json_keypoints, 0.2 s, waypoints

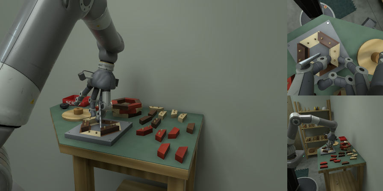R 500 193 49, -25 6 -97, 22 97 0, 19, tips 0 -24 176, 30 126 155, 0 18 177, -30 -25 119. Camera -18 -446 336, 76 60 -25, 62 -78 1
{"arm": {"points": [529.9, 186.3, 164.6, 495.4, 174.5, 48.6, 504.1, 212.3, 48.7], "thumb": [0.0, -24.1, 175.7], "index": [30.3, 126.4, 155.2], "middle": [0.0, 17.9, 177.4], "ring": [-30.3, -25.4, 119.3]}}

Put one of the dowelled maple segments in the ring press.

{"arm": {"points": [530.1, 186.5, 161.4, 497.1, 181.7, 45.5, 502.6, 205.3, 45.5], "thumb": [0.0, -14.2, 172.5], "index": [30.3, 126.6, 155.8], "middle": [0.0, 5.9, 173.3], "ring": [-30.3, -25.2, 119.3]}}
